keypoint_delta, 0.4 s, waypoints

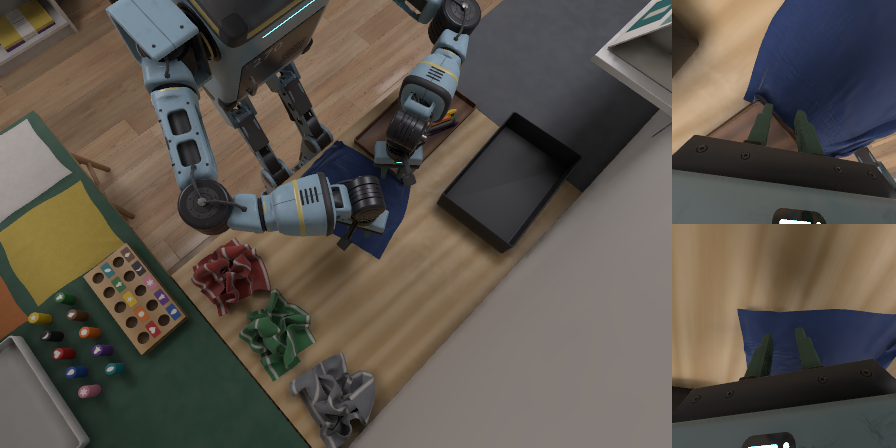R 58 938 309, -1 100 0, -96 -1 29, 32. L 147 939 468, -2 100 0, -100 -2 4, 32. Base. Camera 1004, 0 94 33, 100 0 0

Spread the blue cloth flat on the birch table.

R545525478496500490506500512 L527524478502501509499500489
